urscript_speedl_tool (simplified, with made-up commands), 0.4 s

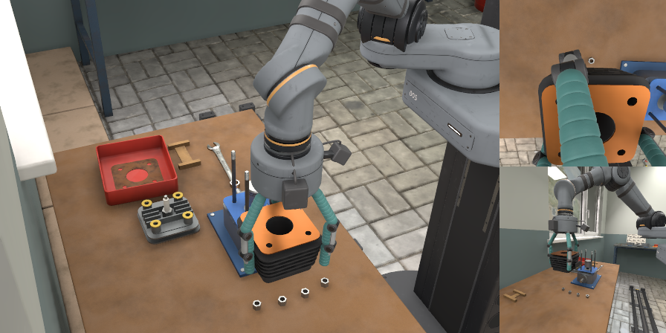R 50 701 706, 0 100 0, -93 0 37, 117. Base. Camera 852, 0 61 80, 100 0 0

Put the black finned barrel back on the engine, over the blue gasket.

speedl(in_tool([-0.115, 0.073, -0.140, 0.00, 0.00, 0.00]), a=5)
rq_move(42)
set_base([0.000, 0.000, 0.000])
